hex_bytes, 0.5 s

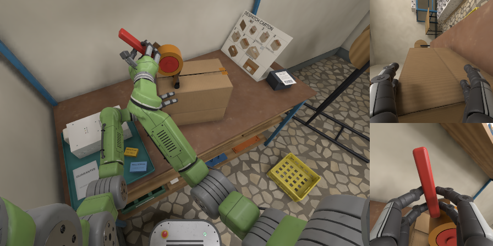R -147 350 557, -15 0 99, 84 -52 13, 16, tips 19 -18 147, 18 14 146, -18 21 147, -18 -11 144. L -62 608 500, 92 21 34, -20 98 -6, 126, tips 18 74 147, 18 -74 147, -18 -79 144, -18 73 147. Base. Head 0 55. Camera 783, 0 82 57, 100 0 0

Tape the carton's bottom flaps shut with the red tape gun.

8AB8648027FB7FC7FAFDC8008008008008008008008008008008008008B28157BD8008008000008008008008008008008008498248008157FB800800800800800
